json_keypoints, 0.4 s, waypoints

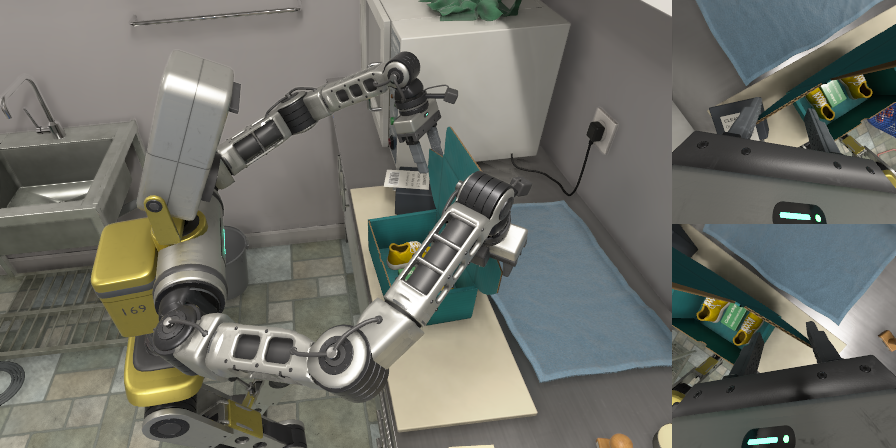R 569 -208 1134, 29 25 -92, 68 -74 1, 60. L 583 112 1135, 27 -27 -92, -74 -68 -1, 60. Base. Camera 225 -728 1746, 12 74 -66, 98 -21 -6
{"right": {"points": [534.0, -238.9, 1245.2, 541.5, -179.0, 1134.0, 595.7, -237.9, 1134.8]}, "left": {"points": [550.7, 144.4, 1245.7, 553.0, 84.2, 1134.3, 612.1, 138.8, 1135.2]}, "base": [0.0, 0.0, 0.000]}

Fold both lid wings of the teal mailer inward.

{"right": {"points": [517.0, -232.3, 1244.7, 524.4, -172.4, 1133.6, 578.6, -231.2, 1134.2]}, "left": {"points": [533.1, 140.2, 1244.4, 535.3, 79.8, 1133.2, 594.4, 134.3, 1133.8]}, "base": [-0.1, 0.0, 0.000]}
